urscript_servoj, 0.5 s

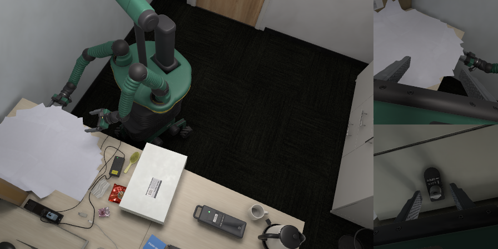R joints 65 119 49 53 56 53 20, 634 -351 675, 91 41 0, -41 91 0, 63. L joints 4 20 1 139 116 47 23, 493 45 947, 57 -63 -52, -73 -68 2, 110. Torso joints 583. Base. Camera 661 964 2528, -34 -29 -89, -74 67 6
servoj([1.1395, 2.0756, 0.8484, 0.9221, 0.9774, 0.9281, 0.3409]) # right
rq_move(108) # right
servoj([0.0659, 0.3533, 0.0173, 2.4318, 2.0252, 0.8227, 0.3966]) # left
rq_move(0) # left
set_torso([0.583])
set_base([0.000, 0.000, 0.0000])

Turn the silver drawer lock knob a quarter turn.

servoj([1.1415, 2.0717, 0.8480, 0.9298, 0.9798, 0.9239, 0.3458]) # right
rq_move(255) # right
set_base([0.000, 0.000, 0.0001])
